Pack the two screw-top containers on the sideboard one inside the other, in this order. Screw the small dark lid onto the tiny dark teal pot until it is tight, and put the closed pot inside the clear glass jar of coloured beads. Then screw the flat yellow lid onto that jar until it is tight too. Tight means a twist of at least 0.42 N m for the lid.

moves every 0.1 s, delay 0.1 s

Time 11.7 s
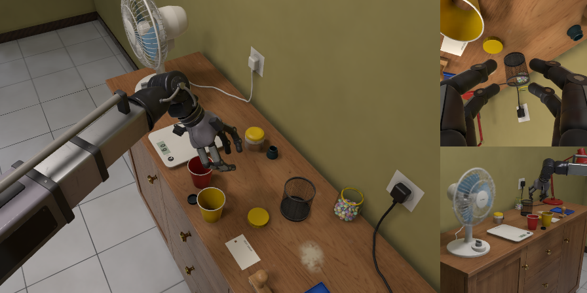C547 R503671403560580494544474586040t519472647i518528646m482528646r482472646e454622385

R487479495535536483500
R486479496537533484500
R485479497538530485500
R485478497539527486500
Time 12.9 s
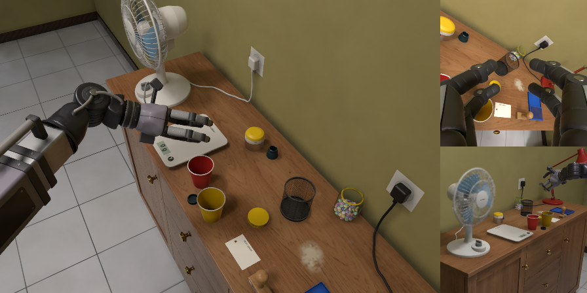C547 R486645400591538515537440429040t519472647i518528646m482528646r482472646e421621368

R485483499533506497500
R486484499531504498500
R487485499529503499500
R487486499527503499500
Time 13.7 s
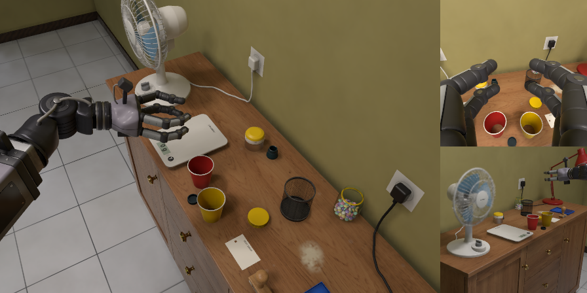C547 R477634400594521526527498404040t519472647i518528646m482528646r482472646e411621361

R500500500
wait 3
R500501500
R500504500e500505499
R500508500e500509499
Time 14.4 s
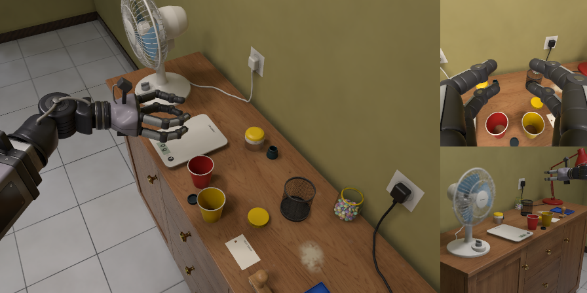C547 R477635400594521526527498404040t519472647i518528646m482528646r482472646e411622361

R500513500e500514499
R500517500e500518499
R500522500e500521500
R500525500e500523500
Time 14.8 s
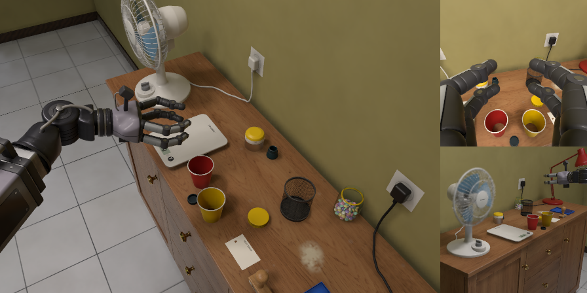C547 R477641400594521526527498404040t519472647i518528646m482528646r482472646e411628361

R500528500e501524500
R500530500e501524500
R500529500e501523500
R500527500e500524500
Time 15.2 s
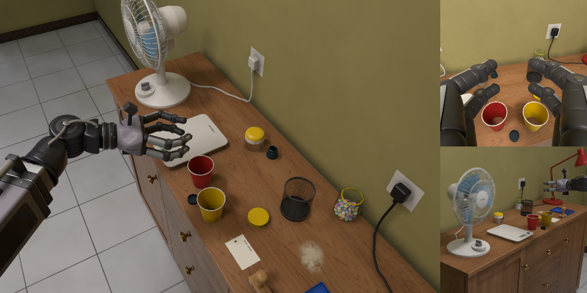C547 R477653400594523526527498404040t519472647i518528646m482528646r482472646e411639361

R500526500e500523500
R500526500e500523500
R500526500e500524500
R500526500e500523500
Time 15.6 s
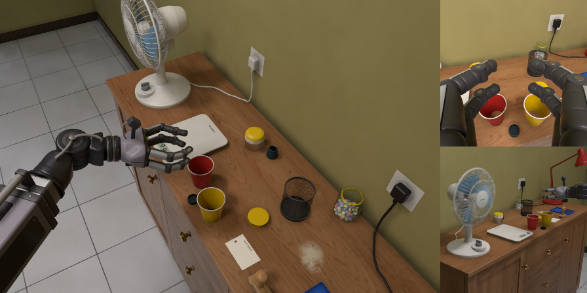C547 R477662400594523526527498404040t519472647i518528646m482528646r482472646e411649361

R500526500e500523500
R500526500e500524500
R500526500e500523500
R500526500e500524500
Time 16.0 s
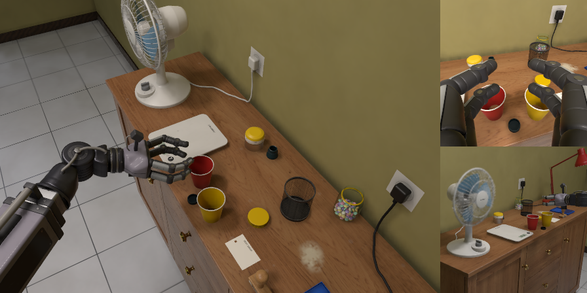C547 R477672400594523526527498404040t519472647i518528646m482528646r482472646e411659361

R500526500e500523500
R500526500e500523500
R500526500e500524500
R500527500e500524500
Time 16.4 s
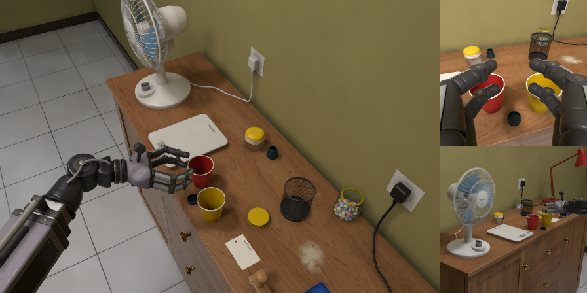C547 R477682400594522526527498404040t519472647i518528646m482528646r482472646e411668361

R500526500e500523500
R500526500e500523500
R500526500e500524500
R500526500e500523500
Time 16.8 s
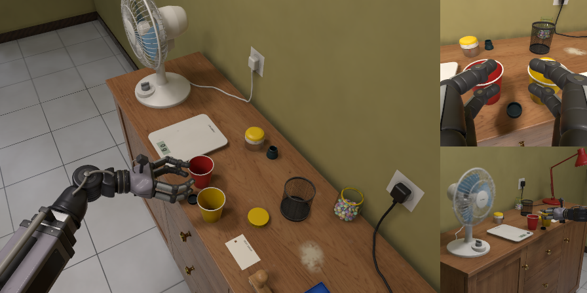C547 R477692400594523526527498404040t519472647i518528646m482528646r482472646e411679361

R500526500e500523500
R500526500e500524500
R500525500e500523500
R500524500e500524499
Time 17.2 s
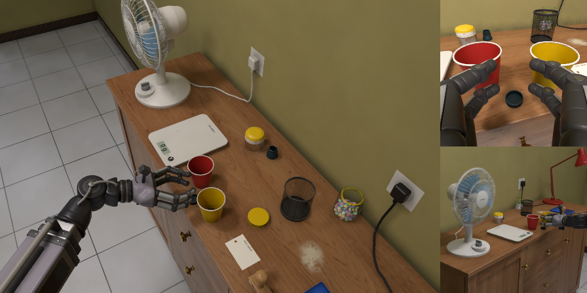C547 R477702400594522526527498404040t519472647i518528646m482528646r482472646e411688361

R500520500e500523499
R500515500e500518499
R500510500e500511499
R500505500e500505500
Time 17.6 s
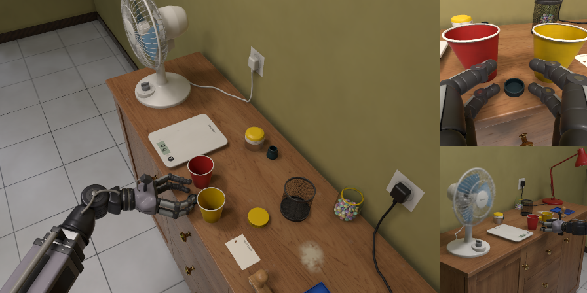C547 R477709400594521526527498404040t519472647i518528646m482528646r482472646e411696361

hold
hold
hold
R502500501500499500500t500502500i500497500m500497500r500503500
R504500501501499500500t500506499i500492499m500492499r500508499
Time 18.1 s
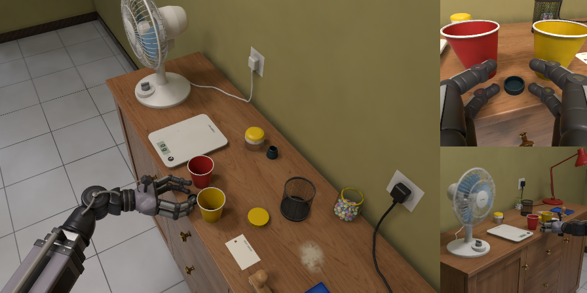C547 R477709400594521526527498404039t519472647i518527646m482528646r482473646e411696361

R505501501501499501500t500501500i500498500m500499500r500501500
R505501501501499501500i500501500
hold
R502500500501499500500
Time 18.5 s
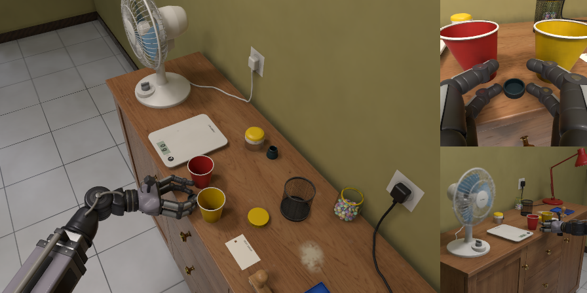C547 R479709401594521528529499404035t519474646i518525646m482526646r482474646e413696360

R501500500
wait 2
Rt500503500i500498500m500498500r500502500
Rt500505500i500496500m500496500r500504500
hold
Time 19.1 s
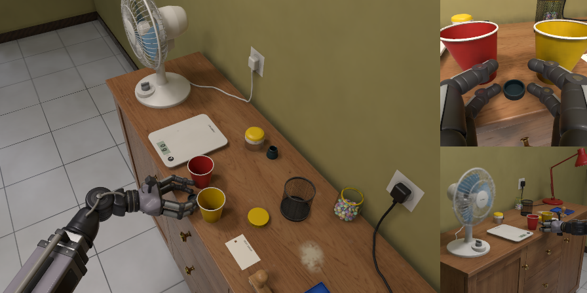C547 R479709401593521528529500404034t519475646i518525646m482526646r482475646e414696360

Rt500502500
Rt500505498i500492498m500492498r500508498
Rt500506498i500491497m500490497r500510497
Rt500506498i500491497m500490497r500510497
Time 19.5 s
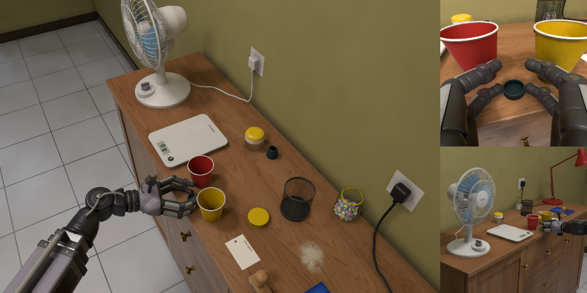C547 R479709401593521528529500404022t519481645i518519645m482522646r482478646e414696360

Rt500497502i500504502m500500501r500500501
Rt500495502i500507503
hold
hold
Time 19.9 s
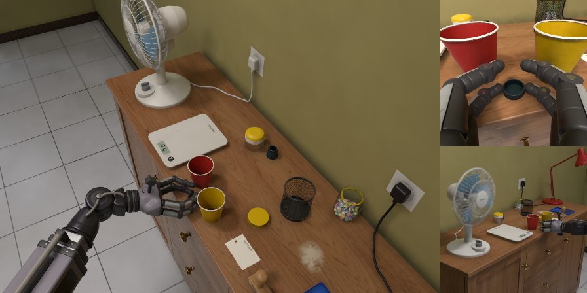C547 R479709401593521528529500404024t519480646i518520646m482523647r482477647e414696360

R500499500m500498500r500502500
R500495500e500495500
R500490500e500489500
R500484500r500502499e500483500
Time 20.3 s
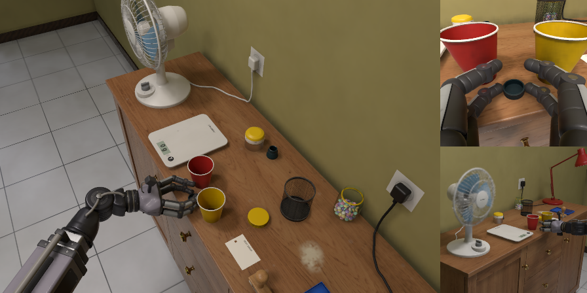C547 R479708401594521528529500404026t519479647i518521647m482523647r482477647e414694360

R500479500m500498499r500503499e500480500
R500473500m500497499e500477500
R500469500e499476500
R500470500e499476500
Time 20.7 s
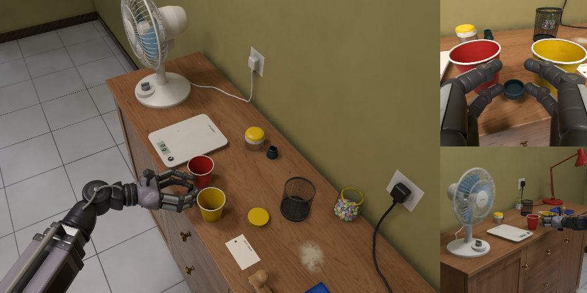C547 R479699401594520528529500404026t519479647i518521647m482522647r482478647e413685360

R500474500r500503499e500477500
R500473500m500497499e500477500
R500473500e500476500
R500474500e500476500
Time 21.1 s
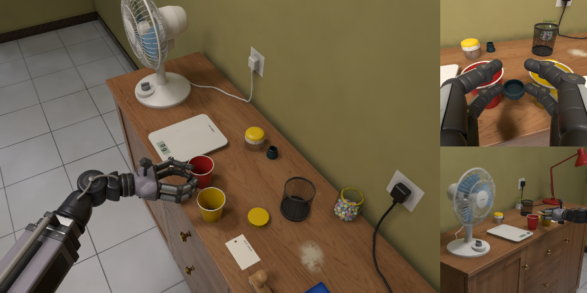C547 R479688401594519529529500404026t519479647i518521647m482522647r482478647e413675360

R500475500e500477500
R500473500499500502500m500496499e500476500
R500474500e500476500
R500473500r500504499e500476500
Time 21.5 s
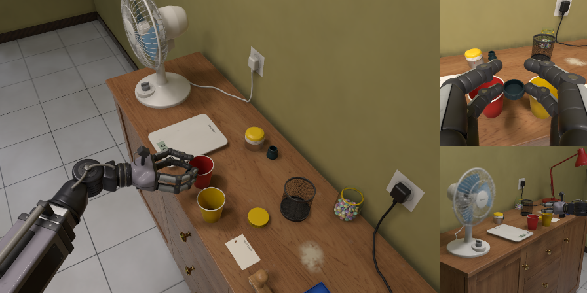C547 R479679401594519529529500404026t519479647i518521647m482522647r482478647e413665360

R500475500e500477500
R500473500e500477500
R500474500e500477500
R500474500e500477500
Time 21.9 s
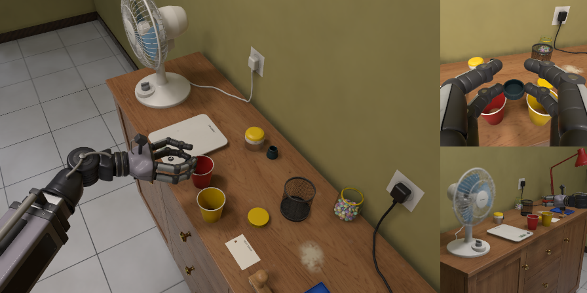C547 R479669401594520528529500404026t519479647i518521647m482522647r482478647e413655360

R500475500m500496499r500504498e500477500
R500476500e500476500
R500481500e501478500
R500488500r500504499e501485500
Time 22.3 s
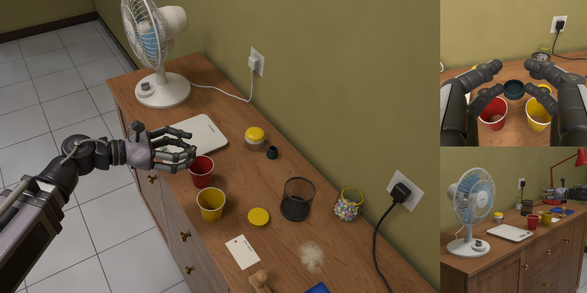C547 R479659401594521528529500404026t519479647i518521647m482522647r482478646e413645360

R500495500m500495499e500494500
hold
hold
R506503502499501501500r500505500
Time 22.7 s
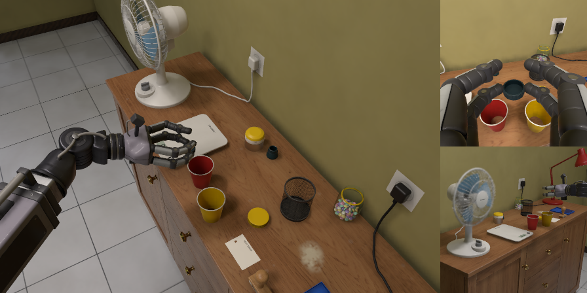C547 R479657401593521528529500404026t519479647i518521647m482522647r482478646e414644360

R513507504497503503500
R522512506494505505500
R528516507492506506500
R531518508492507508500
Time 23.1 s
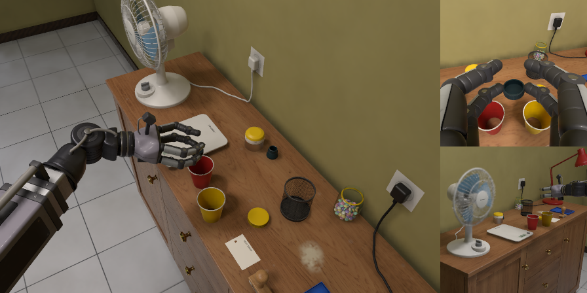C547 R487662403593529521524494403026t519479647i518521647m482522647r482478647e420644366

R532520508491507509500r500506498
R532521507491507510500m500495498
R532522506490506511500
R532523506490506512500
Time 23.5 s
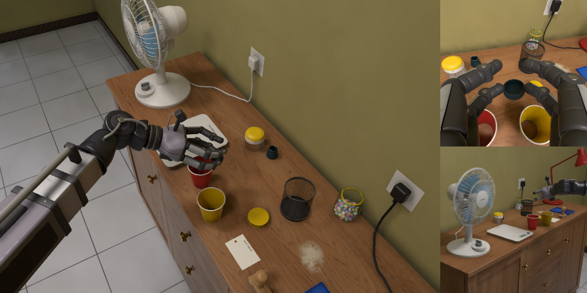C547 R500670405590543508516484402026t519479647i518521647m482522646r482478647e434644378

R533524506490506513500
R531524506490505514500
R531524505490503515500m500495499
R529525505490502516500r500505498
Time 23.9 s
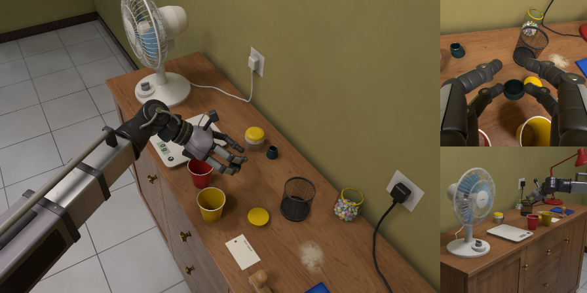C547 R513681407580560495513473405026t519479647i518521647m482522646r482478647e451644389

R526524505491502516500
R524523505492501517500m500494499
R522522505492499517500
R519520505493498517500
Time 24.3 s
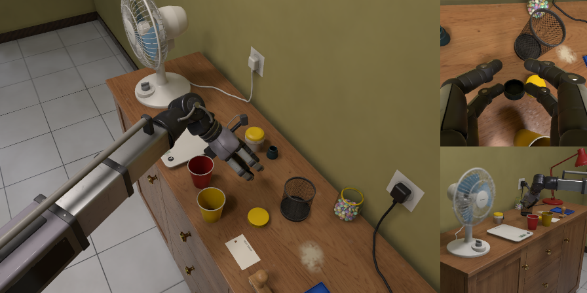C547 R523690408564575486520466408026t519479647i518521647m482522647r482478646e469644397

R518519505494498518500
R515517505495497518500
R513516505496496518500
R509514506497495517500
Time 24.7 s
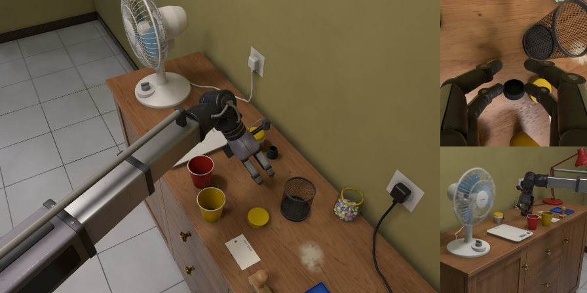C547 R528698411544588482533466412026t519479647i518521647m482522647r482478646e486644402

R507513506497494517500
R505511506498493517500m500494498
R504509506499493517500
R501508506500492517500
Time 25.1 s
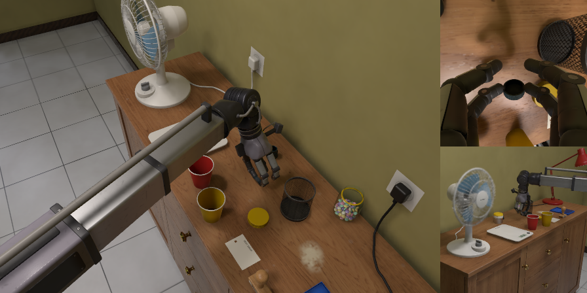C547 R530702413524596482548473417026t519479647i518521647m482522647r482478646e499644405

R498506507500491516500r500506499
R496505507501491515500
R494503507502491515500
R491501506502491515500
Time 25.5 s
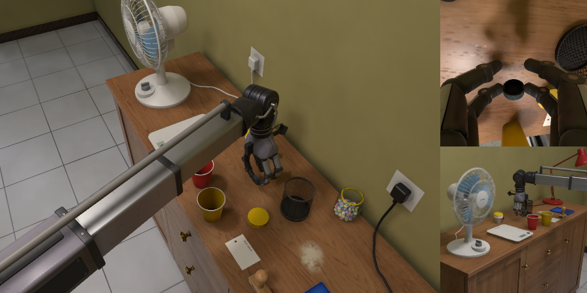C547 R528705416504599486563486424026t519479647i518521647m482521646r482478647e509644406

R490500505502491513500
R490499504502493510500
R492499503502495508500
R495500502501497504500r500507498
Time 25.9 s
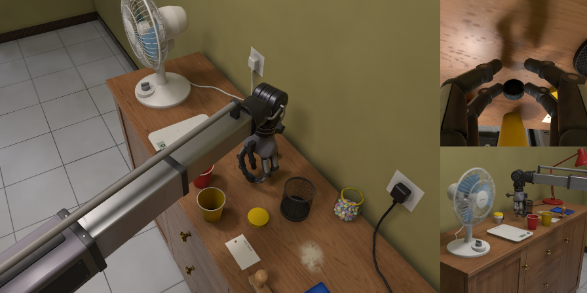C547 R524705418490599488572499430026t519479647i518521647m482521646r482478647e512644407

hold
hold
Rm500495499
hold
R500505500e501505499
